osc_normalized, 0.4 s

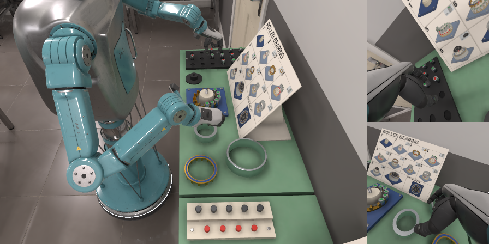R 419 -225 976, 0 43 -90, 100 0 0, 42, tips 15 7 124, 15 86 125, 7 44 74. L 477 266 925, 0 -1 -100, -96 -28 0, 18, tips 15 -23 124, 15 -71 125, 6 -43 74. Base. Camera 357 -808 1637, -3 67 -75, 100 0 -4

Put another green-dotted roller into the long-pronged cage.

[0.000, 0.000, 0.000, 0.000, 0.000, 0.000, 0.12, 0.000, 0.000, 0.000, 0.000, 0.000, 0.000, 0.000, 0.000, 0.000, 0.008, 0.237, -0.072, 0.013, 0.000, 0.089, 0.62, 0.000, 0.000, 0.000, 0.000, 0.000, 0.000, 0.000, 0.000, 0.000, 0.000, 0.000, 0.000]
